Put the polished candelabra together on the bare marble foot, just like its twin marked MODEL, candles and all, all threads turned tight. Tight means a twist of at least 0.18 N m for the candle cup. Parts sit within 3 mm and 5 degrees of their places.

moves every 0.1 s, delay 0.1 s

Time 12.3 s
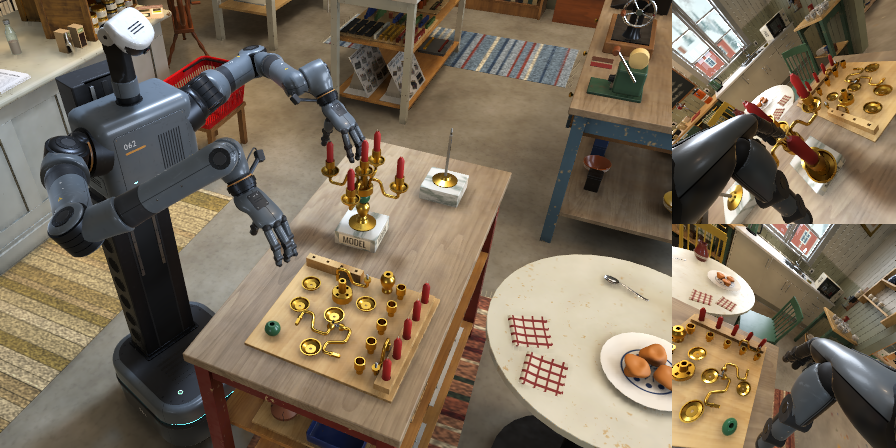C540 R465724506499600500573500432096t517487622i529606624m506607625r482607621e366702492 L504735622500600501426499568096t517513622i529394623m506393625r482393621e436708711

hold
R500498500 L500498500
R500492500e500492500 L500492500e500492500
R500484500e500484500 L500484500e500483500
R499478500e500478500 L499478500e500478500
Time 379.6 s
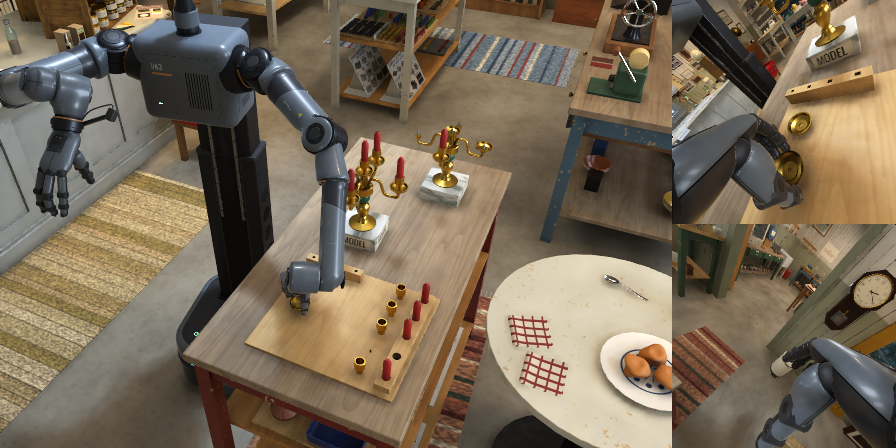C540 R358697516499600501472500404096t517487622i529606623m506607625r482607621e301674598 L478792527500600500531500405048t516488624i526424625m506424625r487460566e495692568

L531465502500511500500t501487498i499507499m500507498r500500497
L540465503501516500500i499508499r500500497
L546465503501519500500
L549467504501521500500r500500497
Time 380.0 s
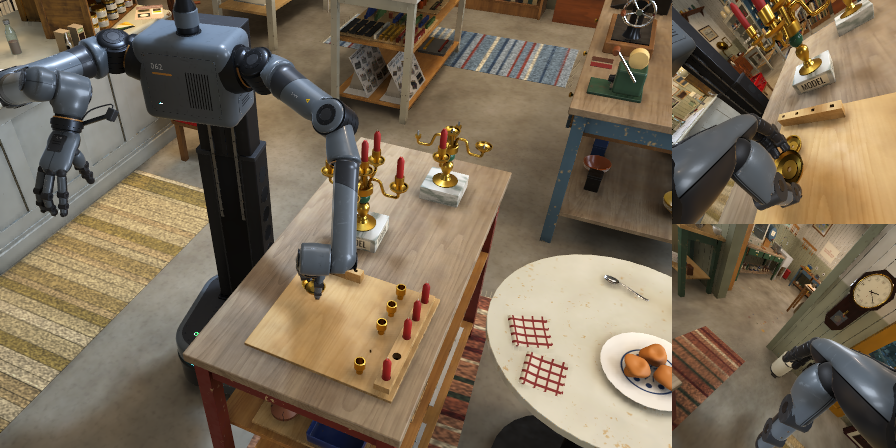C540 R358697517499600501472500404096t517487622i529606623m506607625r482607621e301674598 L491777528500600500515500401045t517486623i526424625m506424624r487460563e502682572

L550468504501522500500
L550469504500522499500r500500497
L551470503500522499500
L551470504501522500500
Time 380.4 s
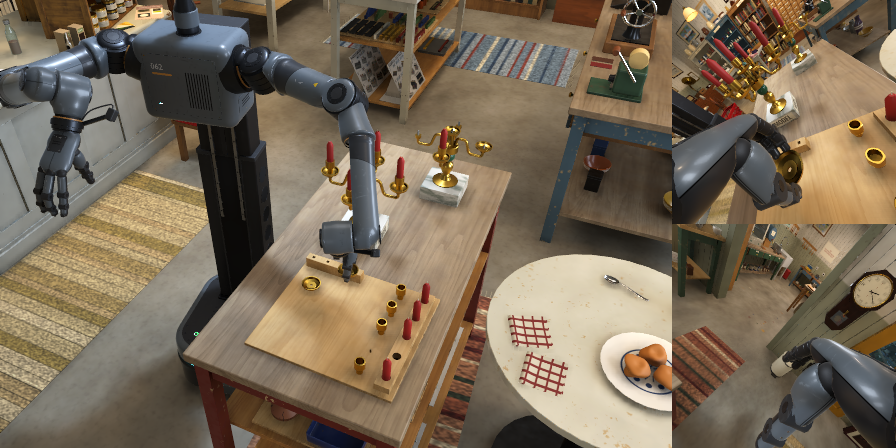C540 R358697517499600501472500404096t517487622i529606623m506607625r482607621e301674598 L512763529500600500482500402045t517486623i526424625m506425624r487460559e508672578

L552470504501521500500r500499498
L552470503500521499500
L551471503500522499500
L550471504500521499500r500498499
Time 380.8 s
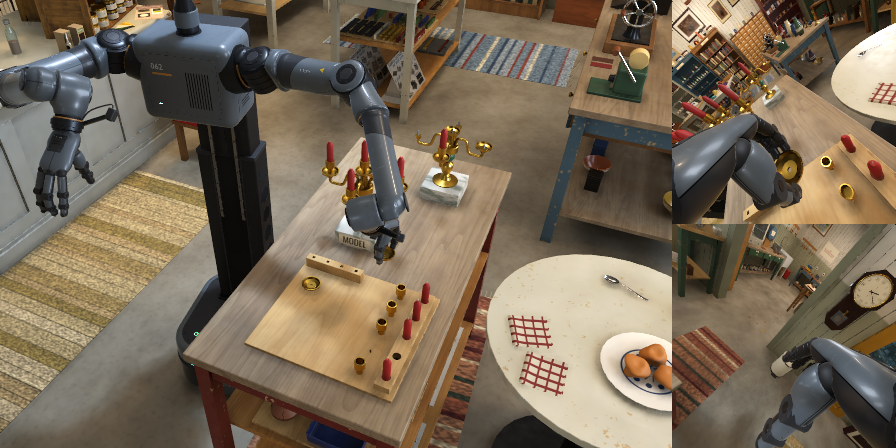C540 R358697517499600501472500404096t517487622i529606623m506607625r482607621e301674598 L535750530501600500452501412045t517486623i526424625m506425624r487459557e513664586

L546472504500519499500
L542475503500517499500
L536479502500512499500
L531482502499508500500
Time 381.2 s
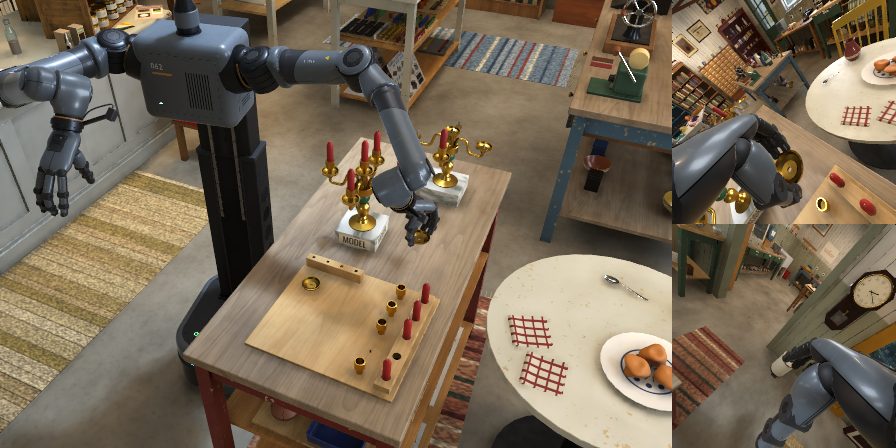C540 R358697517499600501472500404096t517487622i529606623m506607625r482607621e301674598 L555738531502600500428501430045t517486623i526424625m506425624r486457556e516659594

L524486501499505500500
L518490502
L509494501
hold
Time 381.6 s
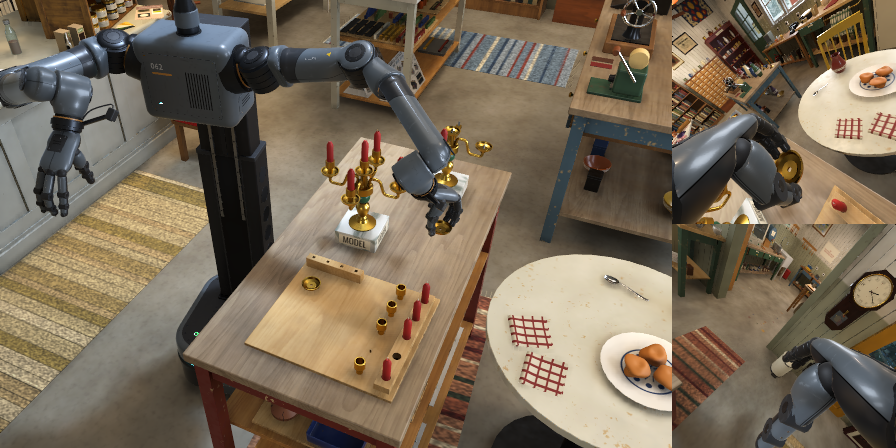C540 R358697517499600501472500404096t517487622i529606623m506607625r482607621e301674598 L567732532502600500423501436045t517486623i526424625m506425624r486457556e517658596

hold
hold
L500500500 B499500503
B496500512
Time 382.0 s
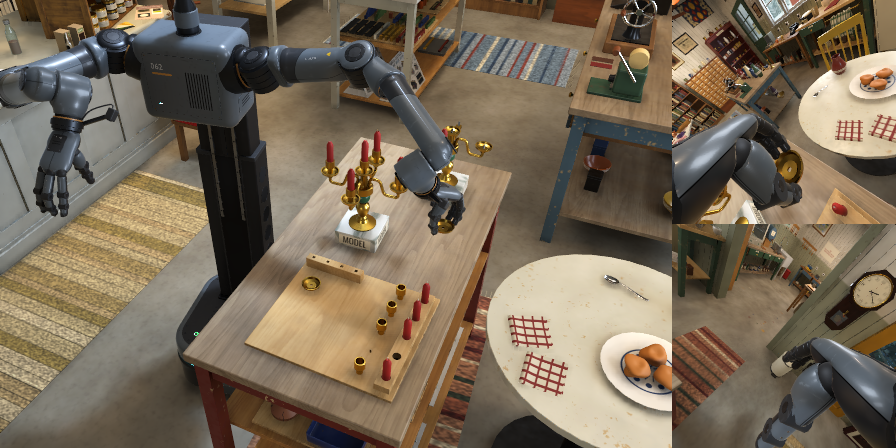C540 R358697517499600501472500404096t517487622i529606623m506607625r482607621e301674598 L567731532502600499423501436045t517486623i526424625m506425624r486457556e517658596

B492500526
R502499502 L502500503500500500500 B488500541
R504498503 B485499553
L504500504 B482499562
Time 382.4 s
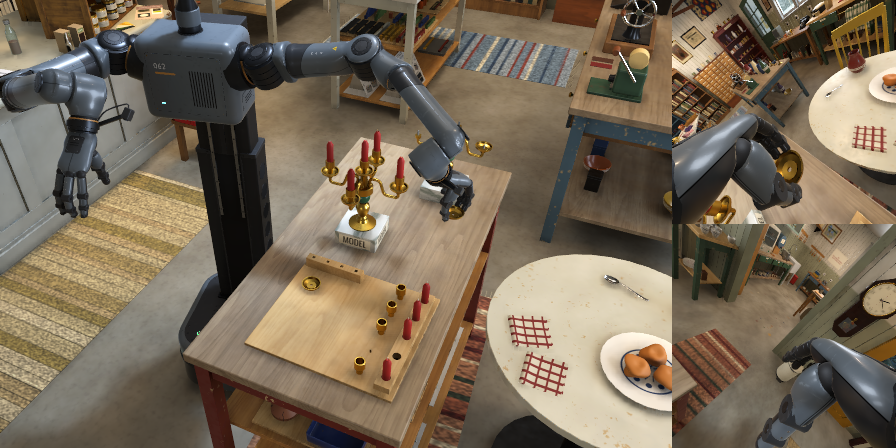C540 R371698516500600501481501402096t517487622i529606623m506607625r482607621e306674595 L578731550503600500429502430045t517486623i526425625m506425624r486457556e522658606

L502500503 B479499569
R500499501 B477498573
B477498576
L499498502 B477498576
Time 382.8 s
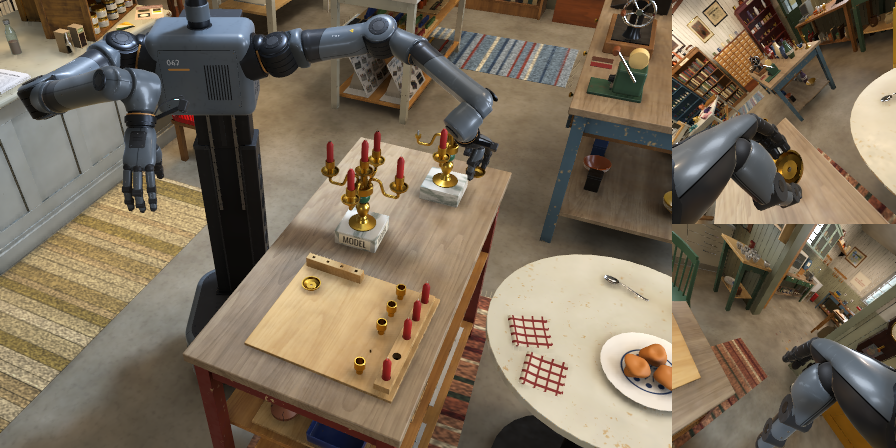C540 R405697522499600501502501400096t517487622i529606623m506607625r482607621e323673585 L600731598502600501445502417045t517486623i526425625m506425624r486457556e532658640

B478498572
Lt500488499 B479498567
B481499558
L499499498 B484499548
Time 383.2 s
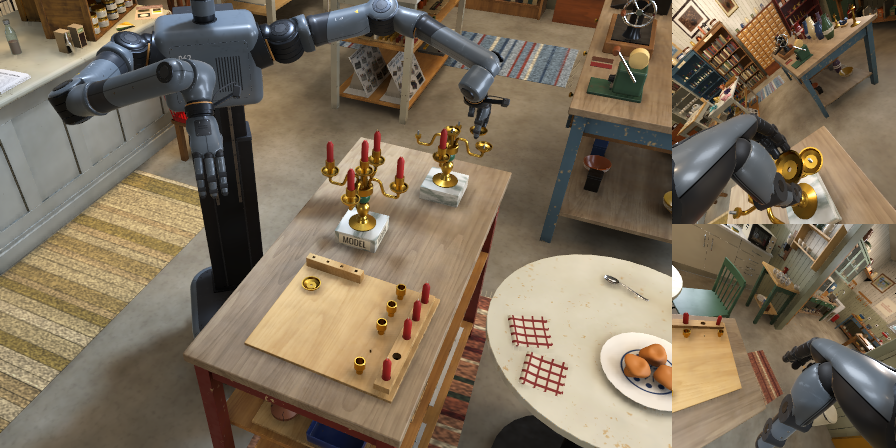C540 R436697535499600500523500403096t517487622i529606623m506607625r482607621e344673578 L611731652502600501464501407045t516486623i526425625m506425624r486457556e535658678

L498499497 B488499537
B492499526
R498501497 L499499496 B496499512
L500500496
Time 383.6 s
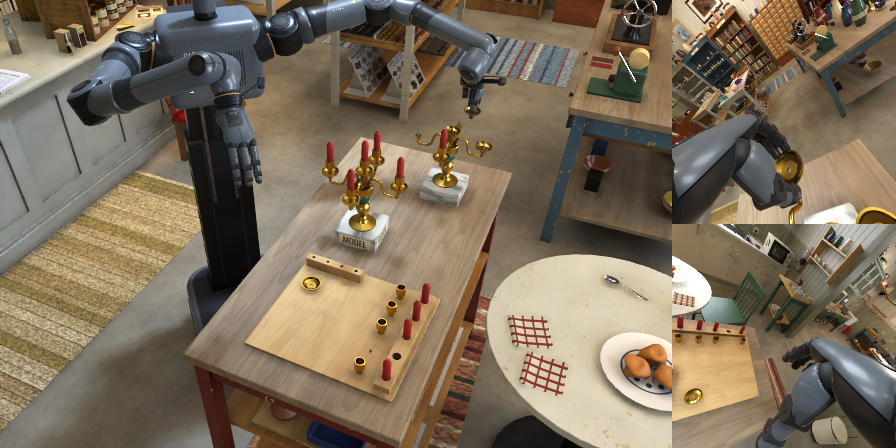C540 R450697543499600500533500406096t517487622i529606623m506607625r482607621e356673576 L611731677502600501474501403045t516487623i526425625m506425624r486457556e533658699

R498501497
hold
L499499500
hold
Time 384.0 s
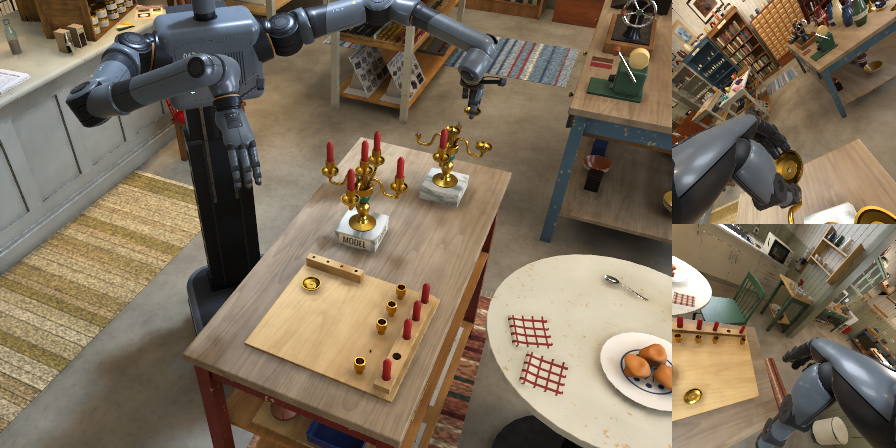C540 R449697542499600500533501406096t517487622i529606623m506607625r482607621e355673576 L611731676502600501474502403045t516487623i526425625m506425624r486457556e533658699

hold
hold
hold
hold
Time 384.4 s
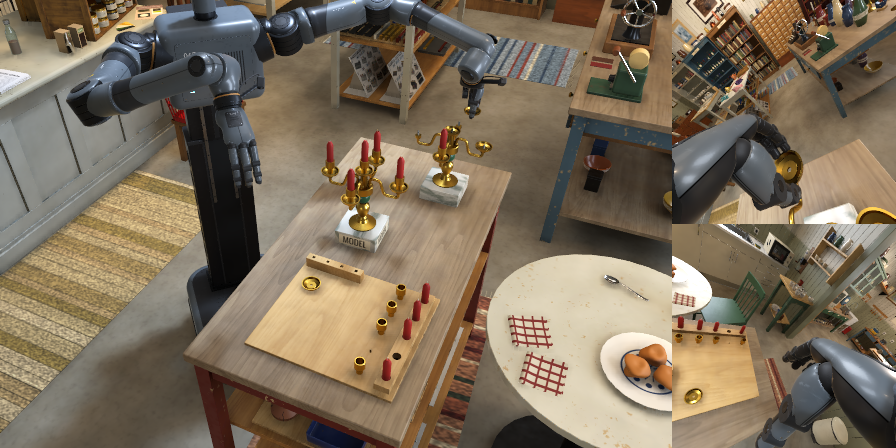C540 R449697543499600500533500406096t517487622i529606623m506607625r482607621e355673576 L611731676502600501474501403045t516487623i526425625m506425624r486457556e533658699

L497503504500497500500
L493507508500494500500
L490511512500488501500
L489514514500484501500
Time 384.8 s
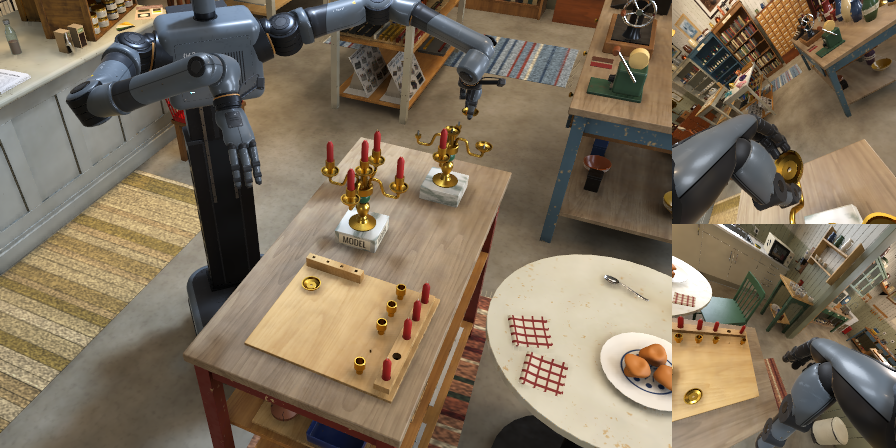C540 R449697543499600500533500406096t517487622i529606623m506607625r482607621e355673576 L609733678502600501480501402045t516487623i526425625m506425624r486457556e533658700

L490514513500484501500
L491513510500487501500
L494510506500491501500
L496507504t502487499
